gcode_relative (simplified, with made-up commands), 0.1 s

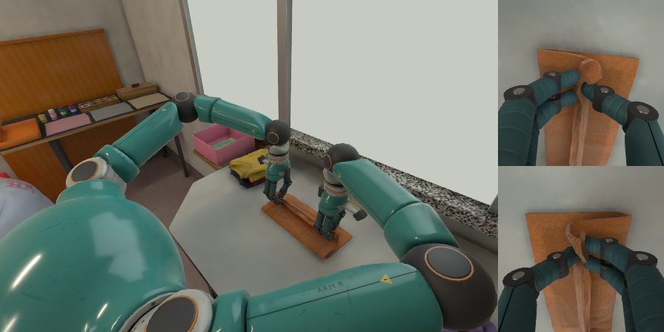R 542 -160 50, 0 1 -100, -100 1 0, 1, tips 0 -9 144, 12 8 145, -12 9 146. L 543 35 48, 0 0 -100, 100 0 0, 1, tips 0 9 144, 12 -9 146, -12 -10 145. Base. Camera 105 -405 598, 50 66 -56, 77 -64 -8

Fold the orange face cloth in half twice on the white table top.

T1 G91 G1 X2.8 Y0.9 Z-3.4 A0.0 B0.0 C0.0 S0.0
T2 G91 G1 X3.3 Y0.5 Z-3.0 A0.0 B0.0 C0.0 S0.0
